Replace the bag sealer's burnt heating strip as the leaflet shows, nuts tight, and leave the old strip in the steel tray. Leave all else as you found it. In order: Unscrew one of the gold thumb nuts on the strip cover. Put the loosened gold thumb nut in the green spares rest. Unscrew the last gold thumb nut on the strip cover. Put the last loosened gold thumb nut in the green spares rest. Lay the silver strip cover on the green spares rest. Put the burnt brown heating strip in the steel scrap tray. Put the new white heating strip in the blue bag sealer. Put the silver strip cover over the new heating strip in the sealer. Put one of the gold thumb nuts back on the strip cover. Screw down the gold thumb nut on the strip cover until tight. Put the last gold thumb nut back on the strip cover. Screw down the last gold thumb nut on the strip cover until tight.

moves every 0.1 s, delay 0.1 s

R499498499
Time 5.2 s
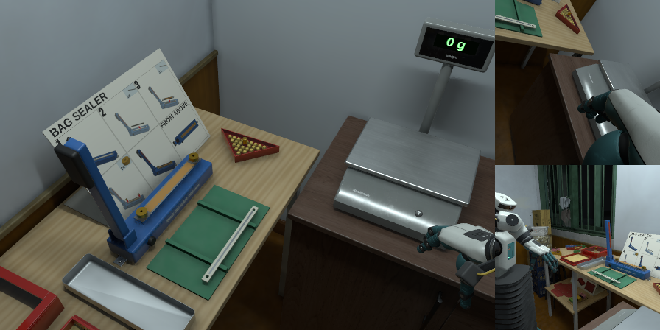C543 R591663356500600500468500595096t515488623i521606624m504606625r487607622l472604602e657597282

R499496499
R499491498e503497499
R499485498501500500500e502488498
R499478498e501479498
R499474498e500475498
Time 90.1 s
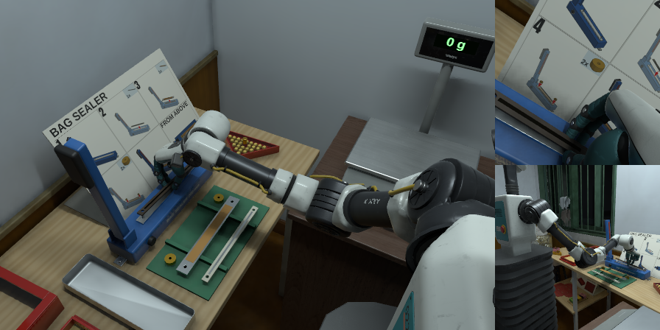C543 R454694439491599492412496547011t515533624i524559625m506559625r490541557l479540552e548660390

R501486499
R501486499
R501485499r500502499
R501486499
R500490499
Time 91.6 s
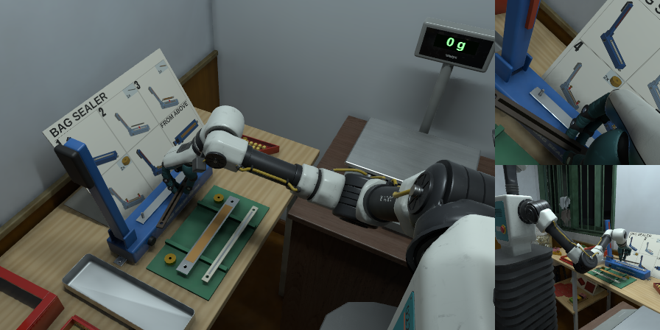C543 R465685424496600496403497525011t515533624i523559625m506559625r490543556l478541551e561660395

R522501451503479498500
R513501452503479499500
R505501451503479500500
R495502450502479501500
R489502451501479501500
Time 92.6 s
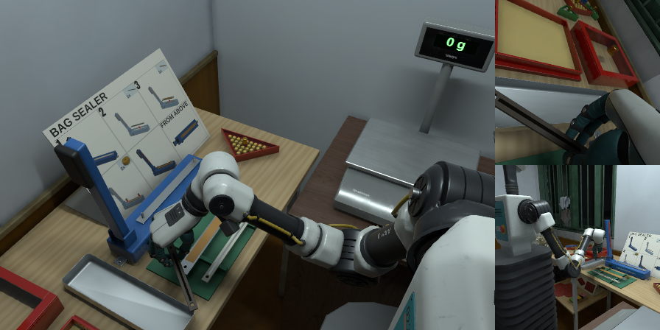C543 R465687377494600502411495455011t515533624i523559625m506559625r490543556l478541551e558675371

R483502461502480502500
R483502473502480502500
R484503484501479502500
R484504494500479502500
R484505500500480502500
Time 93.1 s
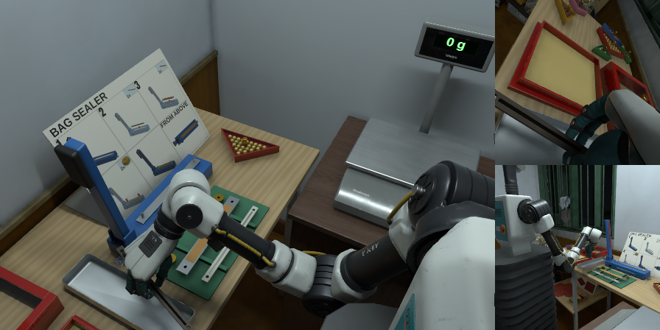C543 R456689363490599502433494426011t515533624i523559625m506559625r490543556l478541551e543676356

R482507505501483501500
R480510507501485501500
R478514508501490501500
R478515509501495501500
R480514509
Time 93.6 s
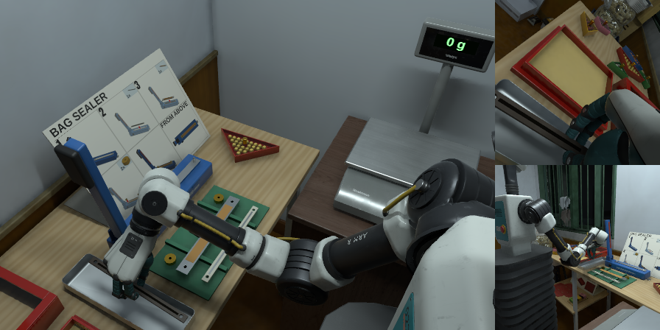C543 R446695366488599500453494412011t515533624i523559625m506559625r490543556l478541551e532670360

R485511508
R492506505500500500500
hold
R500498499
hold
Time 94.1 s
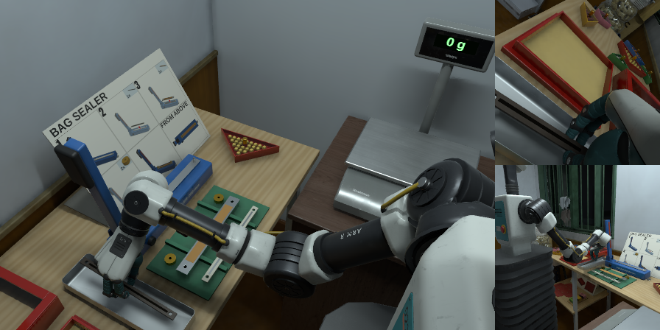C543 R441700369488599500454494412011t515533624i523559625m506559625r490543556l478541551e526666361

hold
R501500499
R501502499
R501504499
R500504499
R500505498
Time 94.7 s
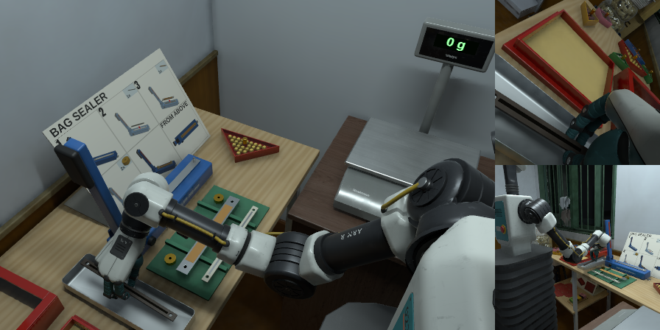C543 R440701369488599500454494412011t515533624i523559625m506559625r490543556l478541551e526666361

R501504498
R501505499
R501504499
R501505499
R501504499
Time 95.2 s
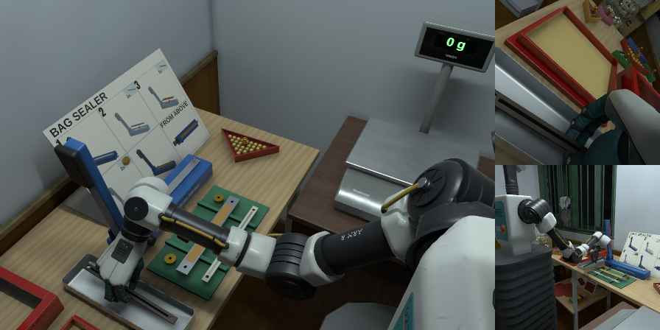C543 R440704369488599500454494412011t515533624i523559625m506559625r490543556l478541551e526666360

R501505499
R500504499
R500505499
R500504499
R501503498
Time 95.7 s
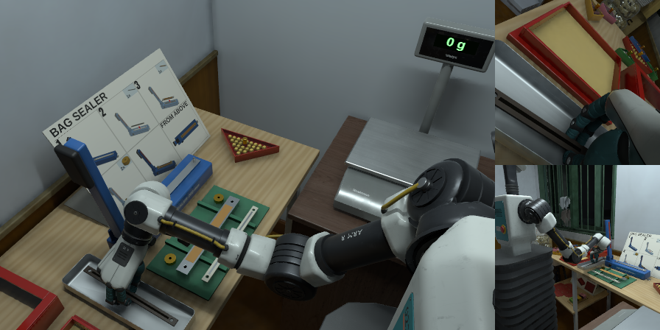C543 R440707369488599500454494412011t515533624i523559625m506559625r490543556l478541551e526667360

hold
hold
Rt503518494i499490497m500491497
hold
Rt502513496i499493497m500494497
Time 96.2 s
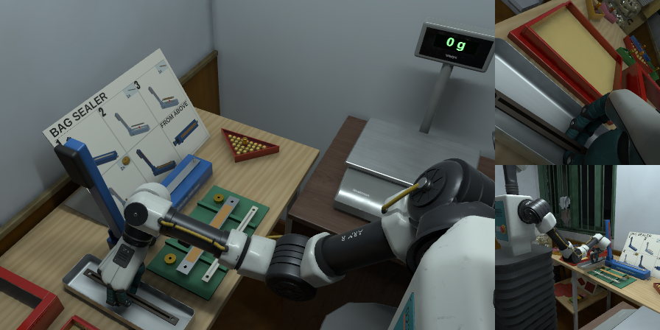C543 R440708369488599500454494412011t515533624i524559626m506559626r490543556l478541551e526667360

Rt501504499i499498499m499498499
Rt500499500i499502500m499501499
Rt500497500i499504500m500503499
Rt500497500
Rm500501500
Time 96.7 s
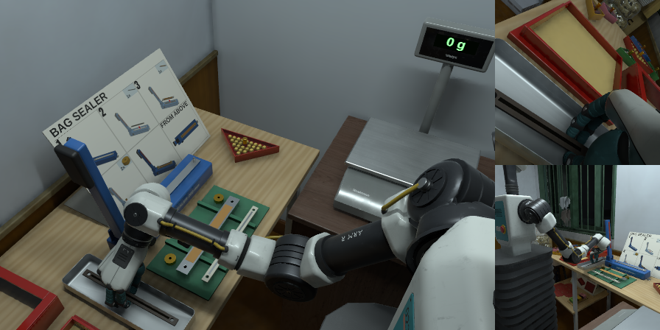C543 R440708368488599500454494412015t515532624i523562625m506562625r490543556l478541551e526667360

Rt500497500
hold
Rt500496500
R501499500t500496501
R501497500
